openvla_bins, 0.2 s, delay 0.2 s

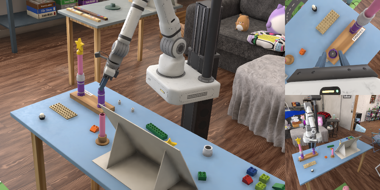R -206 -45 1970, -45 80 41, -3 -47 88, 40. Camera 1035, 5 -88 -47

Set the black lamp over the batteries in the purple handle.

130 123 125 128 128 128 116
